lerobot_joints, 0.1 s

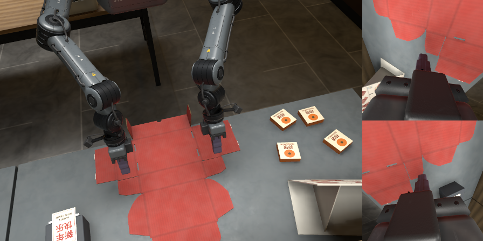R joints 92 12 -117 48 -56 7 43, 717 -171 965, 31 0 -95, 95 -1 31, 0. L joints 91 11 -115 48 -56 3 42, 722 152 966, 35 0 -94, -94 1 -35, 0. Torso joints 478. Base. Camera 1281 -35 1861, -62 8 -78, 22 97 -8
{"right_j1.pos": 91.7, "right_j2.pos": 11.6, "right_j3.pos": -117.4, "right_j4.pos": 48.1, "right_j5.pos": -56.2, "right_j6.pos": 7.3, "right_j7.pos": 43.3, "right_grip.pos": 0, "left_j1.pos": 90.6, "left_j2.pos": 10.7, "left_j3.pos": -114.5, "left_j4.pos": 48.2, "left_j5.pos": -56.0, "left_j6.pos": 3.1, "left_j7.pos": 42.3, "left_grip.pos": 0, "t1.pos": 477.8, "forward.pos": 0.0, "left.pos": 0.0, "turn_left.pos": 0.0}

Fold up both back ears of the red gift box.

{"right_j1.pos": 91.3, "right_j2.pos": 13.4, "right_j3.pos": -117.1, "right_j4.pos": 50.9, "right_j5.pos": -54.7, "right_j6.pos": 4.3, "right_j7.pos": 44.4, "right_grip.pos": 0, "left_j1.pos": 90.1, "left_j2.pos": 12.0, "left_j3.pos": -114.3, "left_j4.pos": 50.6, "left_j5.pos": -54.9, "left_j6.pos": 0.4, "left_j7.pos": 43.6, "left_grip.pos": 0, "t1.pos": 477.4, "forward.pos": 0.0, "left.pos": 0.0, "turn_left.pos": 0.0}
